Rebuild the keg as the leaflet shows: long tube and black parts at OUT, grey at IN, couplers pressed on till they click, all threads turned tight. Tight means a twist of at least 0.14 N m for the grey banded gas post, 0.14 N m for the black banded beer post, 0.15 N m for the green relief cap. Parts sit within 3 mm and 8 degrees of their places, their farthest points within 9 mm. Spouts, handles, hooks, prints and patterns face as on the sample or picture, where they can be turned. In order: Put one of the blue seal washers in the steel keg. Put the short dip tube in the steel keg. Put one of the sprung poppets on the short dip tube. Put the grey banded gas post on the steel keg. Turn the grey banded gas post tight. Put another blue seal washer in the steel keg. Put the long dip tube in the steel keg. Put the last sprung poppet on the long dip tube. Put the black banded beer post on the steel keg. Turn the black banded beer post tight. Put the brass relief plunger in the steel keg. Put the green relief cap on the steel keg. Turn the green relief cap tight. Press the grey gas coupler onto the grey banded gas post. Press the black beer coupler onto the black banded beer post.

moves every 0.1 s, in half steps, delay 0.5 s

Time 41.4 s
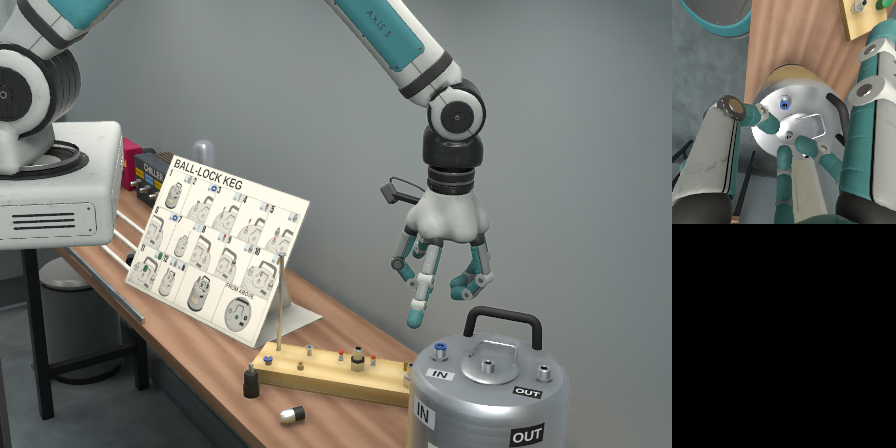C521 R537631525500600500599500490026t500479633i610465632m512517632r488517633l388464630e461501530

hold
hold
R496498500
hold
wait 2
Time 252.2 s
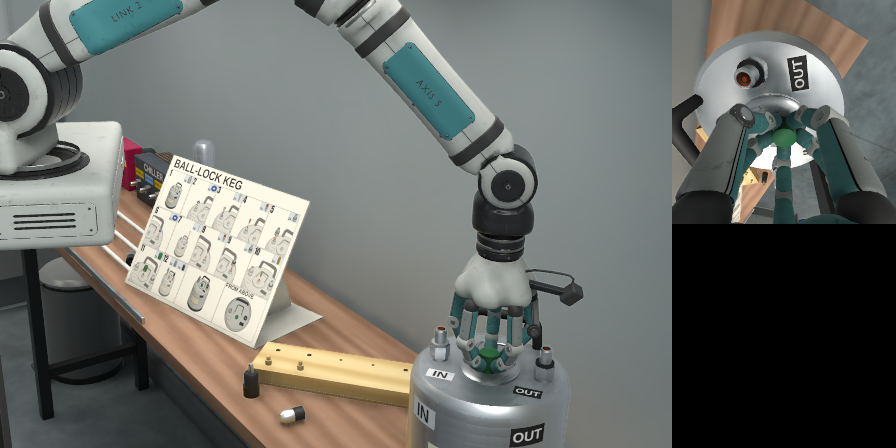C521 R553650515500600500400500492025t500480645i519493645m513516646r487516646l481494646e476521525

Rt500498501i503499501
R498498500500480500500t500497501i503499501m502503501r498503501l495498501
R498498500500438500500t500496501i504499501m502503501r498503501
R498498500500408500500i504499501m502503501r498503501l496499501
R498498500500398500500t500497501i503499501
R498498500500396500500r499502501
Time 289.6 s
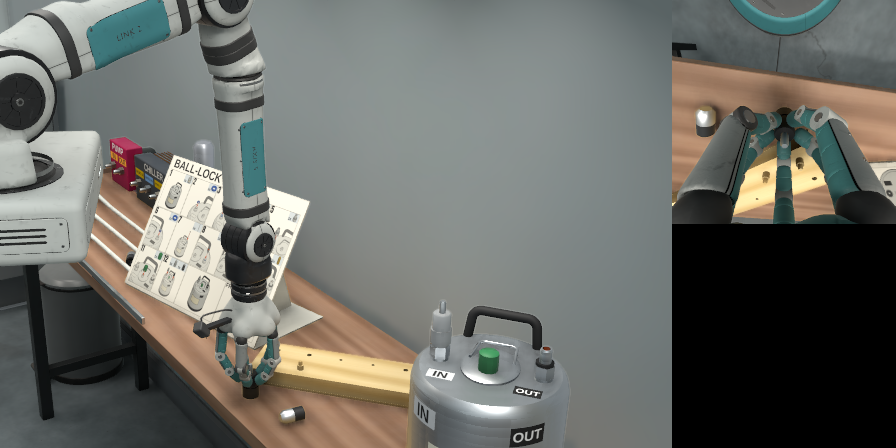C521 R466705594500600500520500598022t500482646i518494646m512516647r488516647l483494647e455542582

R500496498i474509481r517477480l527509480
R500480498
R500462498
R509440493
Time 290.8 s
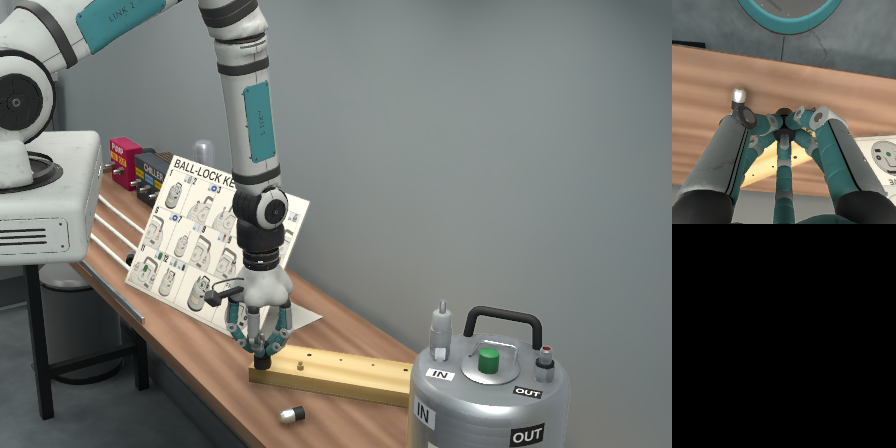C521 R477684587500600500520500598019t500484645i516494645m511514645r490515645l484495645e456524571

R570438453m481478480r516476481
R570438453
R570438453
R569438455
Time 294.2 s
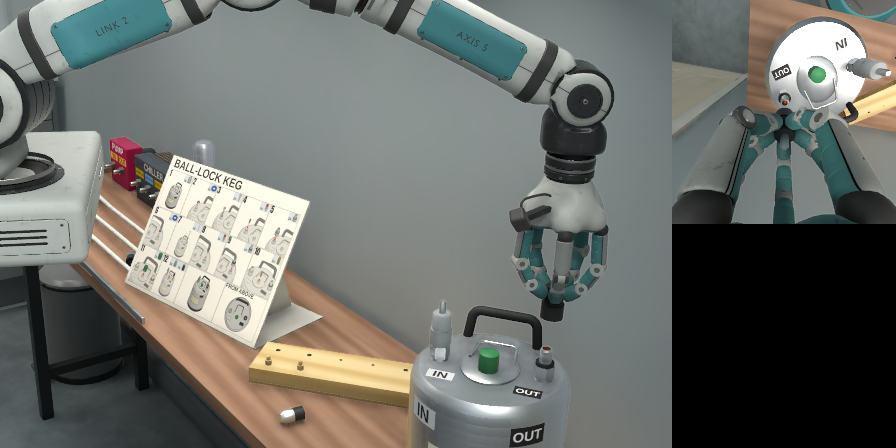C521 R571624513500600500516500599019t500484645i516495645m511514645r489514645l484494645e475526517

R496548498
R498542500
R498536500
R498528500
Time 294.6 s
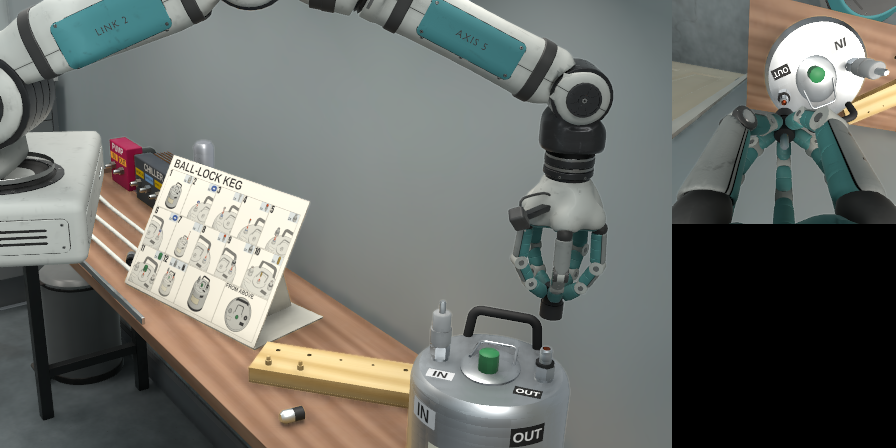C521 R571625513500600500516500599019t500484645i516495645m511514645r489514645l484494645e476526517

R496522500
R496522500
R498520500
R498518500
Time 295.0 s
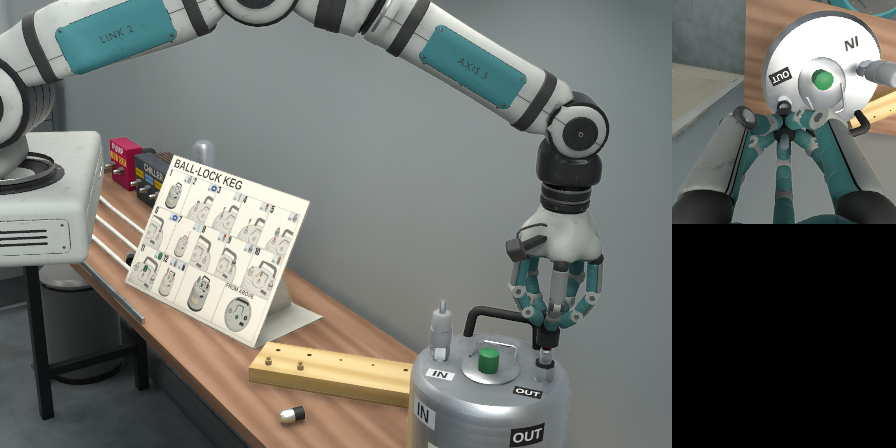C521 R571636513500600500516500599019t500484645i516495645m511514645r489514645l484494645e478531517

R496520500
R498526500
R498526500t500519488i474509481m483477480r517477480l527509479
R496526500
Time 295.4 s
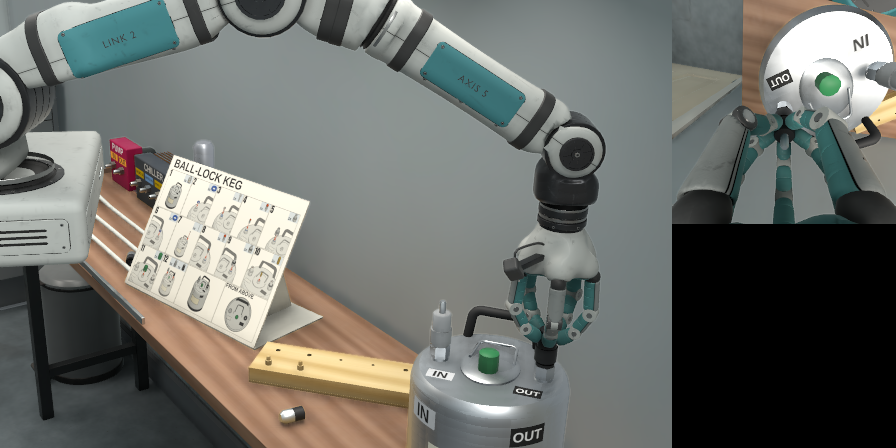C521 R571640513500600500516500599019t500484645i516495645m511514645r489514645l484494645e479533517

hold
hold
R496530500
R496534500
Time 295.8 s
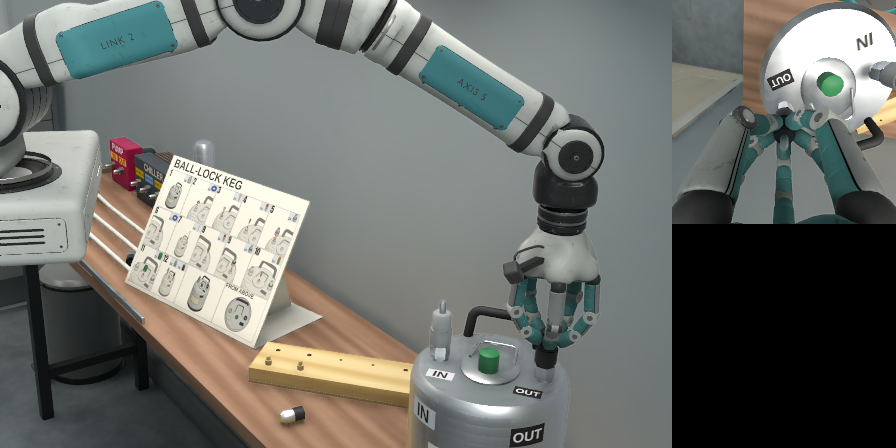C521 R571641513501600500516500599018t500484645i516495644m511514645r489514645l484494645e479535517

hold
hold
R498522500
R496510500
R498500500
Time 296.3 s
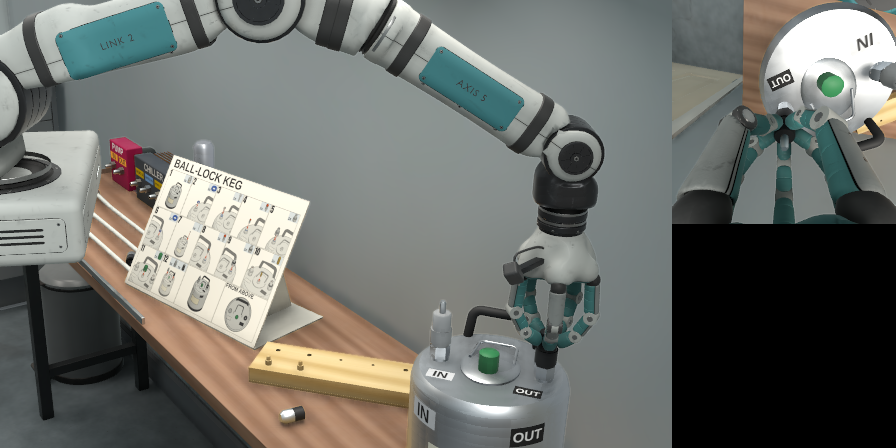C521 R571641513501600500516500599018t500484645i516494644m511514645r490514645l485494645e479535517

R498494500
R498492500
hold
hold
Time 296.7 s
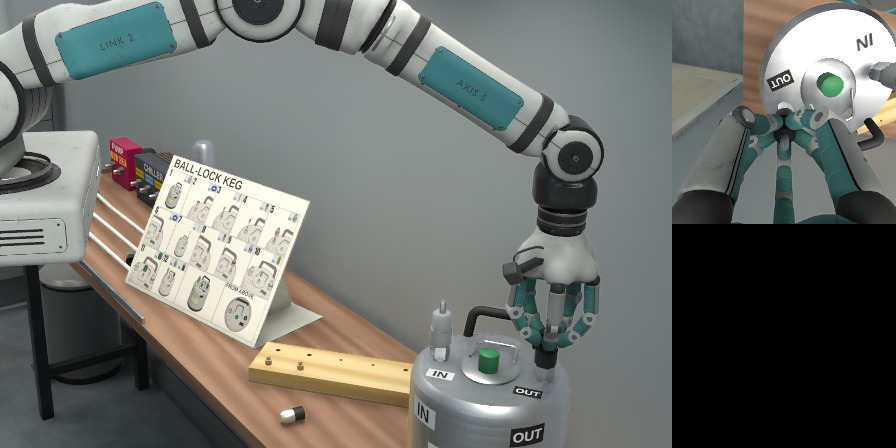C521 R571641513500600500516500599018t500484645i516494644m511514645r490514645l484494645e479534517

R498496500t500510495i486505492m491488492r509487492l515505492
R498498500t500500499i499500500m500499500r500499500l501500500
Rt500499500i501500500m500501500r500501500l499500500
R498500500500498500500r500500499
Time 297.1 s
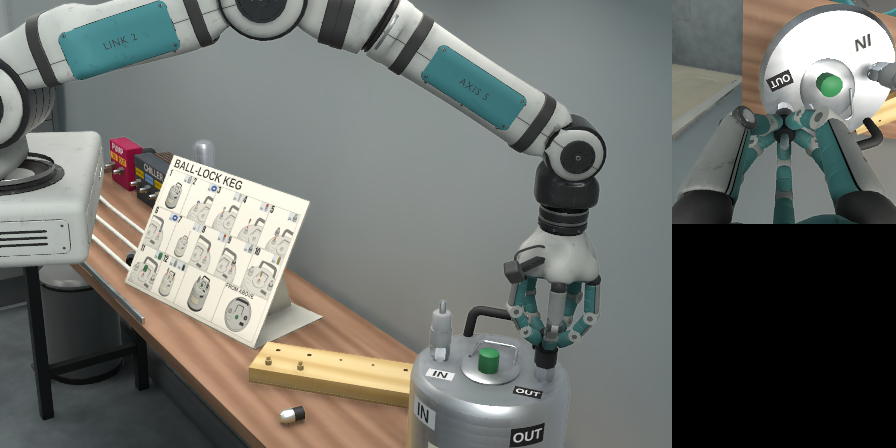C521 R571641513500600500516500599018t500484645i516494644m511514645r490514645l484494645e479534517

Rt500500499i500500499m500500499r500500499l500500499
Rt500500499i500500499m500500499r500500499l500500499
Rt500495500i504499500m503504500r497504500l495499500
Rt500493501i507498501m504506501r496506501l493498501
Rt500493501i507498501l493498501
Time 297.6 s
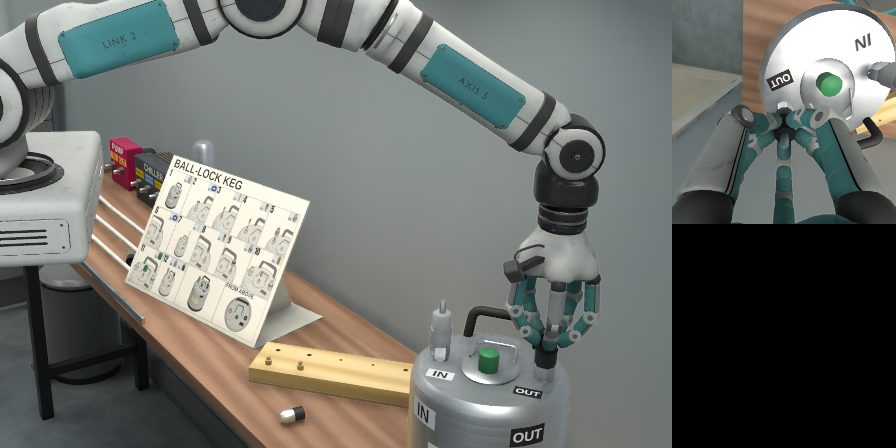C521 R571641513500600500516500599023t500481645i518494645m512516646r489516646l483493646e479534517

Rt500496501i504499501m501503501r498503501l496499501
hold
hold
R496478500l499500500
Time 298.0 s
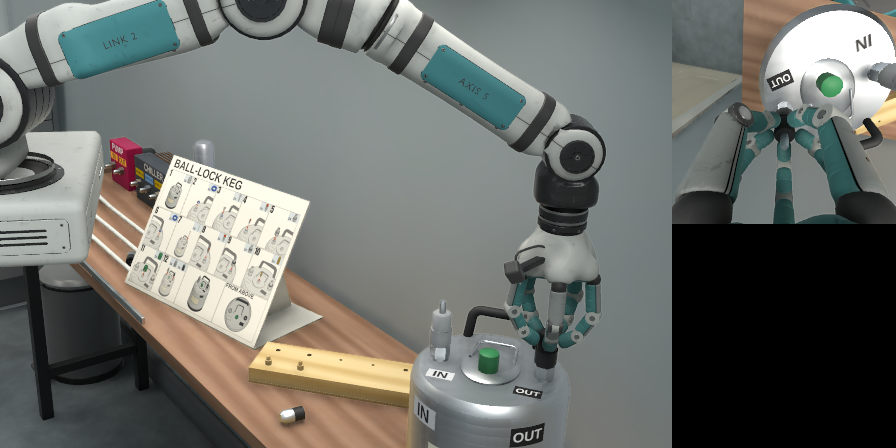C521 R571641513500600500515500599033t500476646i523492645m515520646r486520646l478492646e479534517

R496456500
R496440500
R494430499
R484418500
R472414503
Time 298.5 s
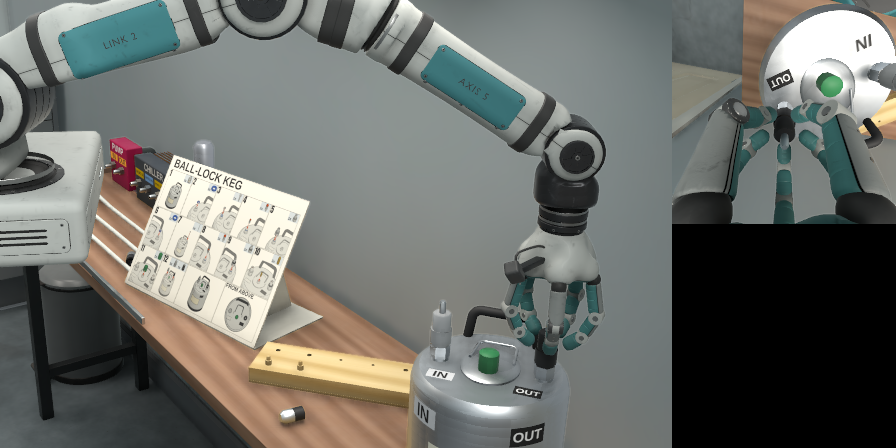C521 R571640513500600500515500599038t500473646i526492646m516522646r485522646l475491646e478533517

R463424504
R466438502
R474458501
R482474500
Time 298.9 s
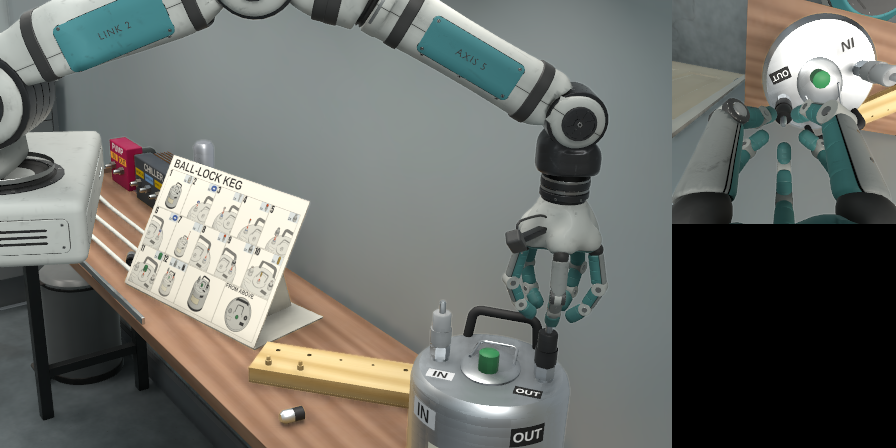C521 R570626513500600500515500599038t500473646i526492646m516522646r485522646l474491646e474524517

R492488499
R496496500
hold
hold
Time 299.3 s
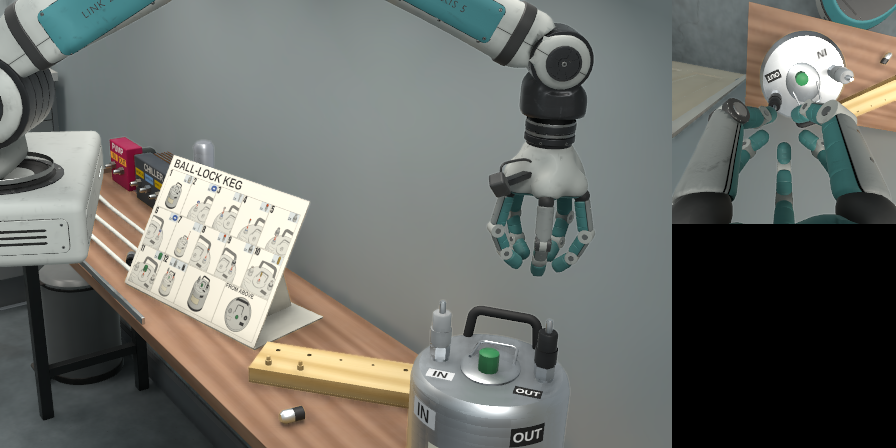C521 R563610514500600500515500599038t500473646i526492646m516522646r485522646l474491646e467512518

hold
hold
hold
hold
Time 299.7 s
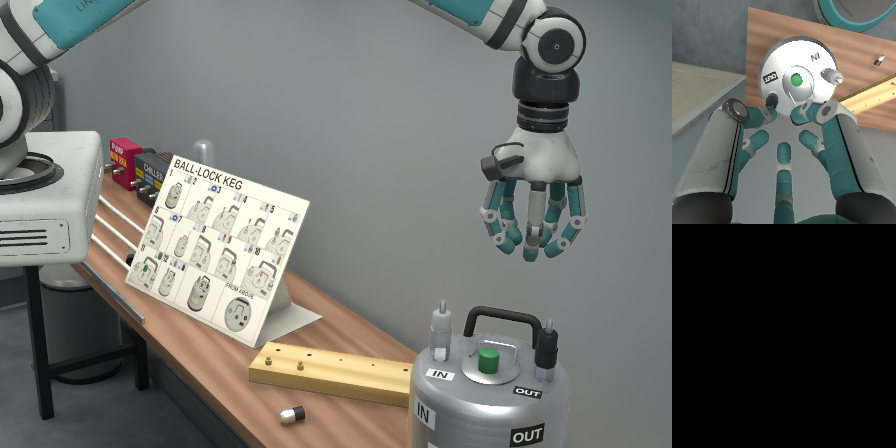C521 R562609514500600500515500599038t500473646i526492646m516522646r485522646l474491646e466511518

hold
hold
hold
hold
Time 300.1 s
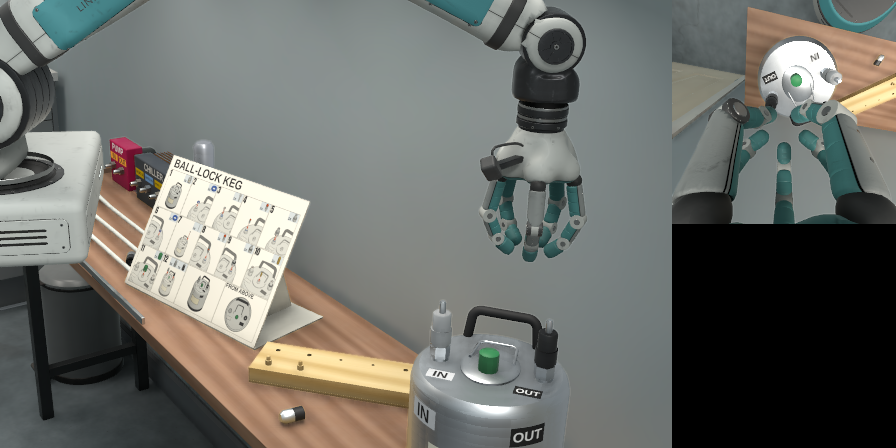C521 R562609514500600500515500599038t500473646i526492646m516522646r485522646l474491646e466511518

hold
hold
hold
hold
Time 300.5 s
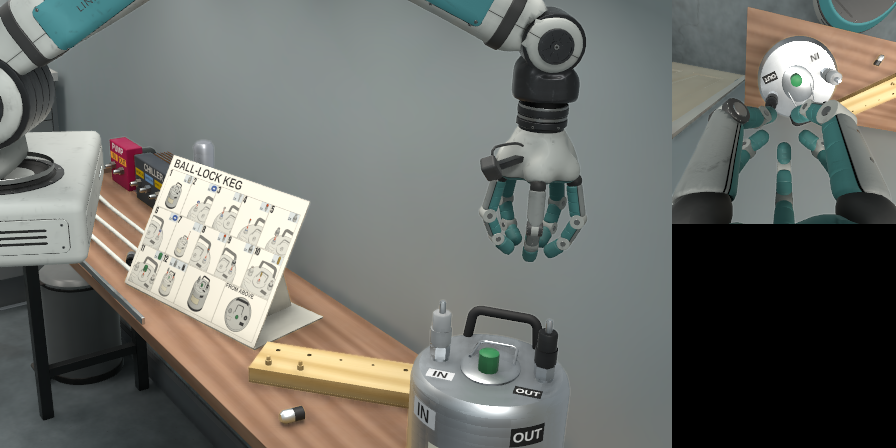C521 R562609514500600500515500599038t500473646i526492646m516522646r485522646l474491646e466511518

done
